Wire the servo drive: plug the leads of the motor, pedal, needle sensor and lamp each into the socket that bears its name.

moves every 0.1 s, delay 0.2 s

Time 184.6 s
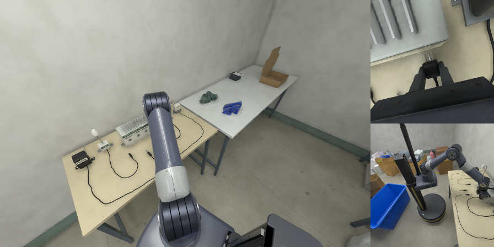C543 R440683428482597518572500569031e471574354

R495499505
R497499503
hold
hold
R497500504
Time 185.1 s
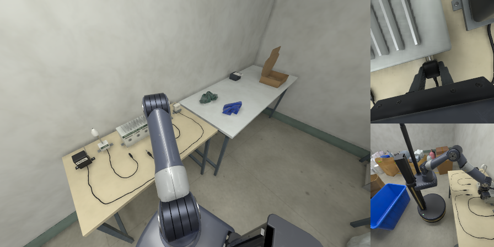C543 R439683430483597518572500569031e470576355

R493500507
R492500509
R491500509
R492500509
R495500506502500501500
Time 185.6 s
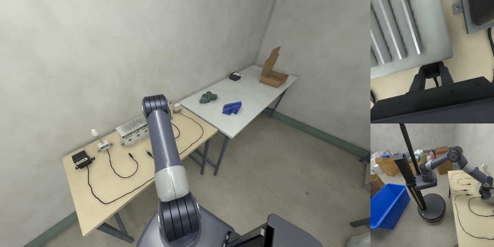C543 R436683432483597517572501569031e468579356

R499500502502500501500
R501500499
R502500499
hold
hold
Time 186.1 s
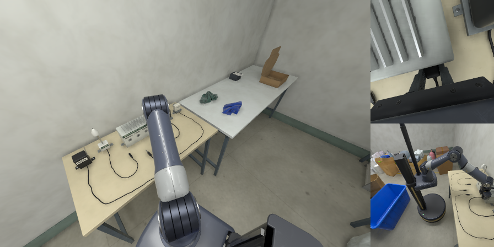C543 R437683432482597518572500569031e469578355

R500500500
R500500500500500500521
hold
R500500501
hold
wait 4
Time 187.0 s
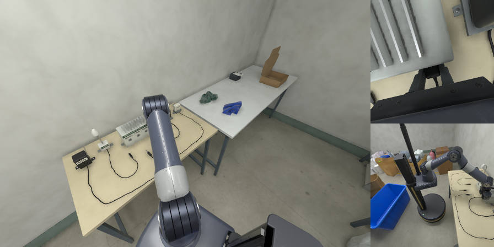C543 R436683432482597518572500569040e469578356

hold
hold
R501488496
R503477492
R503471482
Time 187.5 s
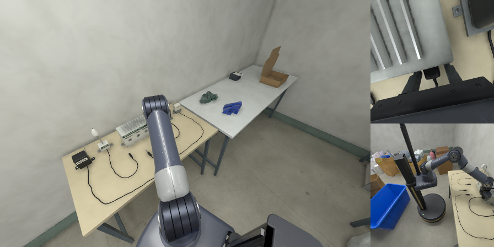C543 R437682432482597518572500569052e469577355

R503473470500500500495
R501483460
R501496454500500500488
R501503451
R501504451499500500494
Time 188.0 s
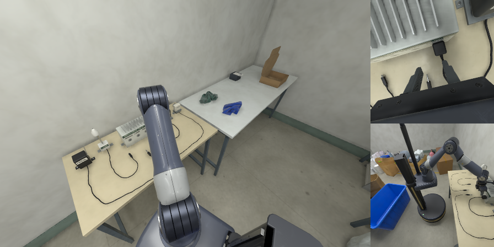C543 R438672415482597519572500569038e471561344

R501505451
R501505452500499500500
R500507454
R499511456
R498521467
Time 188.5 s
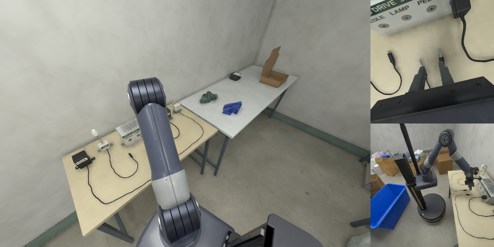C543 R438675390482596519572500570032e470551333

R497528481
R496527492
R497520499
R498510501
hold
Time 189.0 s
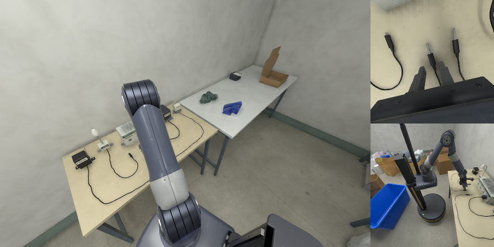C543 R437687380482597519572500570032e465555336

hold
R501500500
R501501500
R499509501500499500500
R496516503500498500500
R496516503500498500500
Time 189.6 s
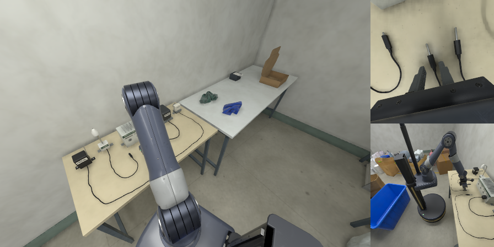C543 R436689381482597519572500570032e464557338

R498511502
R500506500
hold
hold
R500499500500500500468
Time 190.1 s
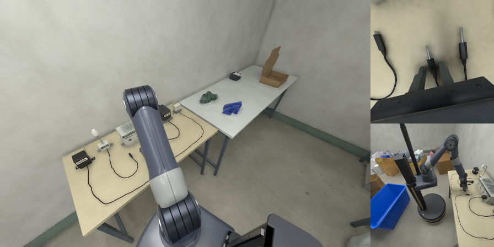C543 R435695382482597518570500571032e462561341

hold
hold
hold
hold
hold
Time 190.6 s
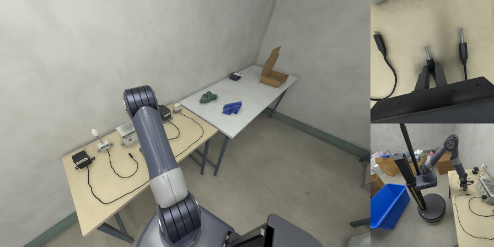C543 R435695382482597518570500571014e462561341

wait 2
R500490502
R500479504
R500468509
R500463514500501500500
R500469524
R500478534500501500500
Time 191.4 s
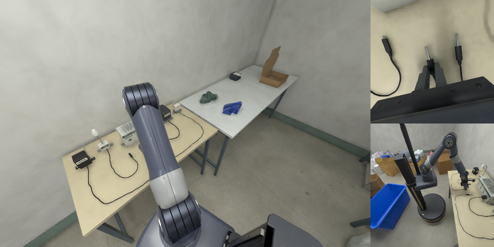C543 R435685385482597518570500571014e466554336

R499490540500501500500
R498499542500501500500
R497506538
R497508532501501500500
R496509524
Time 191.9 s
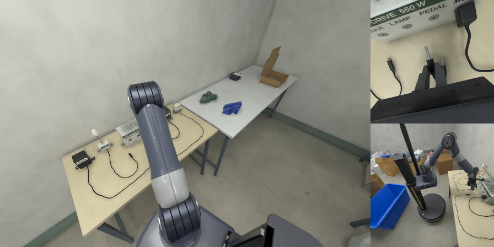C543 R433679406482597518572501570014e467560342

R496507515
R498504507
hold
hold
hold
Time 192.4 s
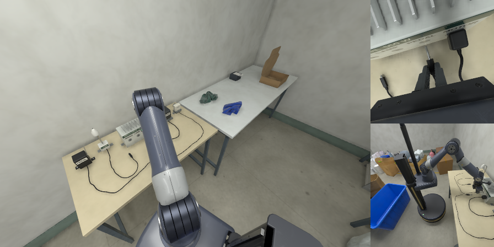C543 R432682414482597519572500569014e466566347

R499500501
R497501503
R497501503
R497500503
R496499505
